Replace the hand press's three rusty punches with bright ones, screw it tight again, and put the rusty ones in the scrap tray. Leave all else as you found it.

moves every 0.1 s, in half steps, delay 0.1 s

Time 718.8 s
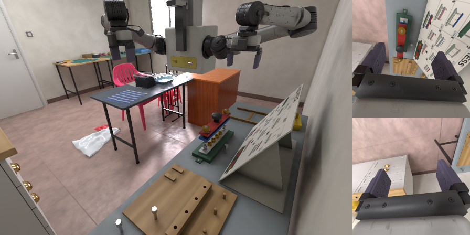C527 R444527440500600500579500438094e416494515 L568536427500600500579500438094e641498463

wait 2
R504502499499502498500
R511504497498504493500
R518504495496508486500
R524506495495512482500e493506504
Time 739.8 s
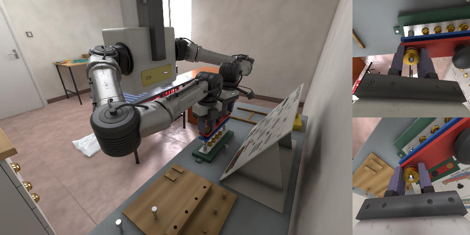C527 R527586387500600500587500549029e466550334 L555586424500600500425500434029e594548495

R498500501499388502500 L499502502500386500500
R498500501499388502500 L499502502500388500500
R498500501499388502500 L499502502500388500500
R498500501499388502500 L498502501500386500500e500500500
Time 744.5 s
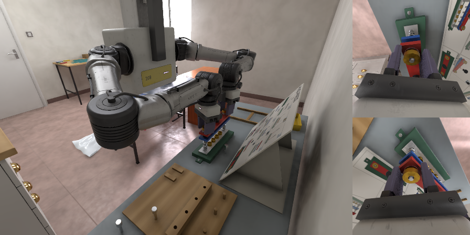C527 R527586388501600500484500599038e466544333 L555586424500600500536500407038e596540495

R500500500500610500500 L500500500500612500500
R500500500500610500500 L500500500500610500500
R500500500500612500500 L500500500500612500500e502480499
R500500500500612500500 L500500500500612500500
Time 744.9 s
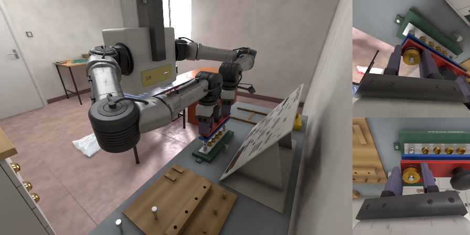C527 R527586388500600500554500584038e466546333 L555586424500600500464500407038e596539495

R500500500500612500500 L502500501500612500500
R500500500500612500500e501512504 L500500500500612500500
R500500500500612500500 L500500500500610500500
R500500500500604500500 L500500500500602500500
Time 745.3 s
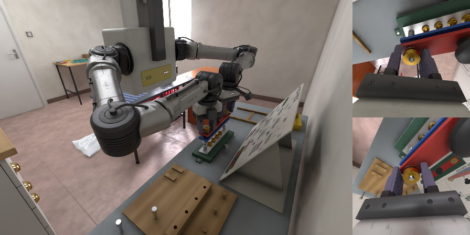C527 R527586388500600500599500516038e466550334 L555586424500600500407500464038e597535495

R500500500500564500500 L500500500500564500500
L500500500500524500500
hold
R500500500500500500462 L500500500500500500462
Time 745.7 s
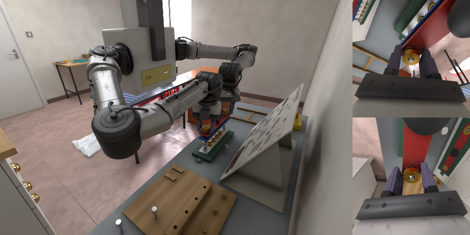C527 R527586388500600500594500467038e466552335 L555586424500600500401500513038e597534494

hold
L500500500
hold
hold
hold
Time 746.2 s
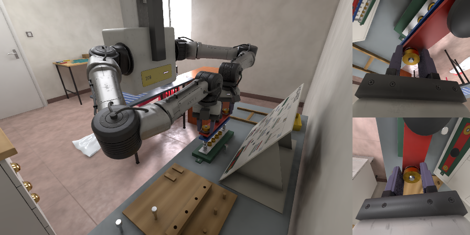C527 R527586388500600500594500466031e466552335 L555586424500600500401500513030e597534494

hold
hold
R498500499500454500500 L500500500500452500500
R498500499500408500500 L500500500500406500500
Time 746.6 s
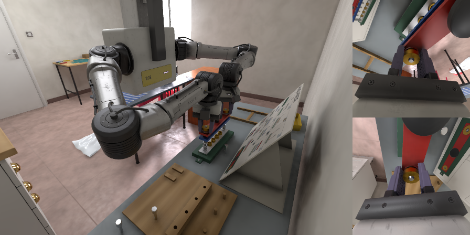C527 R527586388500600500595500470029e466552335 L555586424500600500400500509029e597534494

R498500499500390500500 L500500500500390500500e499508502
R498500499500388500500 L500500500500388500500
R498500499500386500500e502476494 L500500500500388500500
R500500500500388500500 L500500500500390500500
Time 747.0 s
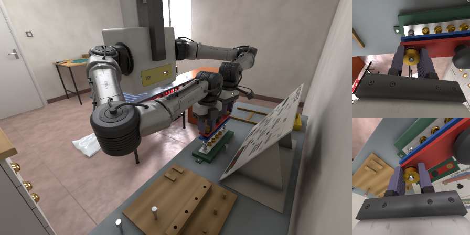C527 R527586388500600500587500549029e466549334 L555586424500600500426500433029e596536495

R500500500500388500500 L500500500500388500500
R500500500500388500500 L500500500500388500500e499506502
R500500500500388500500 L502500501500388500500
R500500500500388500500 L502500501500388500500
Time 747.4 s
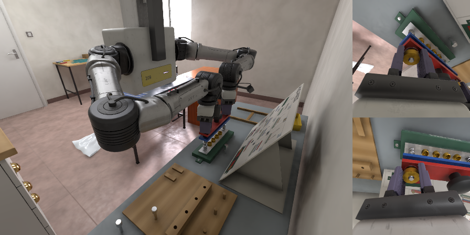C527 R527586388500600500521500598029e467545333 L555586424500600500499500400029e596539495

R500500500500388500500 L502500501500388500500
R499500502500388500500 L501500502500388500500
R499500502500388500500e501482496 L501500502501388498500
R499500502500388500500 L501500502501388498500
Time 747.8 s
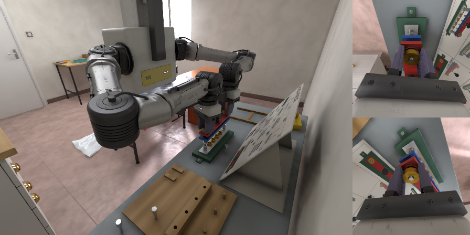C527 R527586387500600500441500581029e467542333 L555586424500600500574500433029e596542495

R499500502502390501500 L501500502500390500500e498508499
R499500502502390501500 L499500502500390500500
R499500502500388500500 L499500502500388500500
R499500502500388500500 L499500502500388500500
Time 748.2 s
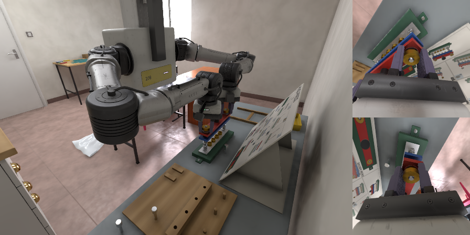C527 R527586387500600500401501511029e467539332 L555586424500600500600500510029e595544495

R499500502499388502500e504482499 L499500504500388500500
R499500502499388502500 L499500504500388500500
R498500501499388502500 L499500502500388500500
R498500501499390502500 L498500501500390500500e498508499
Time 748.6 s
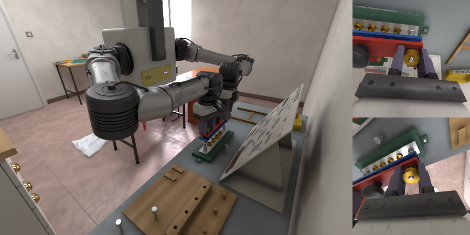C527 R528586387501600500426500433029e467536332 L556586424500600500559500581029e594548495

R498500501499388502500 L498500501500390500500
R498500501499388502500 L498500501500388500500
R498500501499388502500 L498500501500388500500
R498500501499396502510e506486502 L498500501500396500510
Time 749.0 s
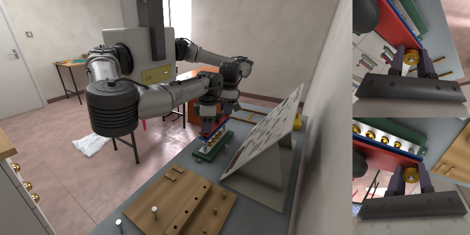C527 R528586388500600500499500400029e468535332 L556586424500600500479500598029e594551495

R498500501499434502509 L498500501500434500509
hold
hold
R500500500500500500500
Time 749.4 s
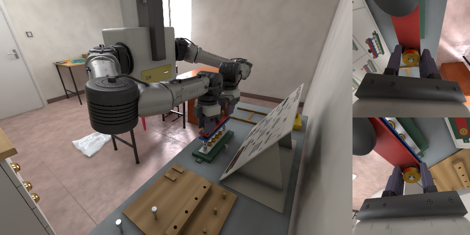C527 R527586388500600500538500408038e468533332 L555586424500600500443500582039e593554495

hold
hold
hold
R498500499500548500500 L500500500500546500500
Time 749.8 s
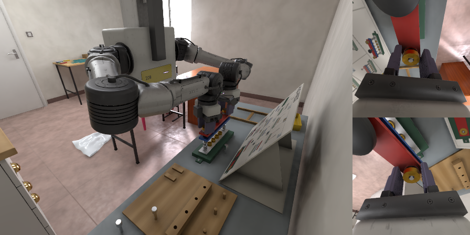C527 R527586388500600500538500408038e468533332 L555586424500600500444500583038e593554495

R500500500500594500500 L500500500500592500500
R500500500500610500500 L500498500500610500500
R500500500500610500500 L500498500500612500500
R500500500500612500500e500504500 L500500500500612500500e506478500
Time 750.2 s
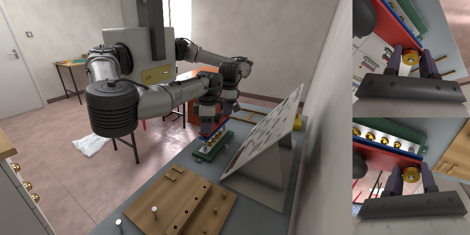C527 R527586388500600500474500403038e468535332 L555585424500600500505500600038e593551495

R500500500499612502500 L500500500500612500500
R500498500499610502500 L502500501500610500500
R500500500498612499500 L500500500500612500500
R500500500498612499500 L500500500500612500500
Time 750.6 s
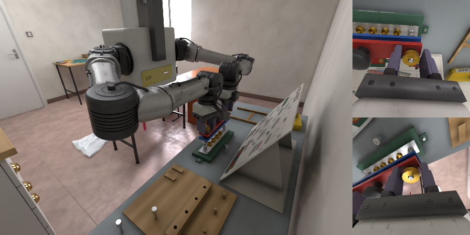C527 R527586388500600500411500454038e467537332 L555586424500600500577500563038e595547495

R500500500500612500500 L500500500500612500500
R502500501500610500500e499508502 L501500498500610500500e504478495
R500500500500612500500 L500500500500610500500
R500500500500612500500 L500498500500612500500
